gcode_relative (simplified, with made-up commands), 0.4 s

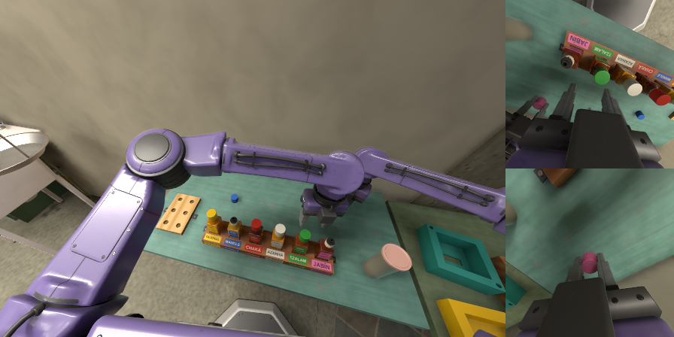R 489 -278 834, 1 0 -100, 54 84 1, 28. L 369 -144 911, 0 0 -100, -4 100 0, 50. Base. Head 5 46. Camera 131 6 1361, 69 6 -72, 9 -100 0

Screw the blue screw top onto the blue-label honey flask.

T1 G91 G1 X-42.3 Y21.8 Z27.8 A-0.1 B-0.2 C48.9 S17.9
T2 G91 G1 X53.6 Y85.0 Z-21.7 A0.3 B0.1 C45.7 S49.8
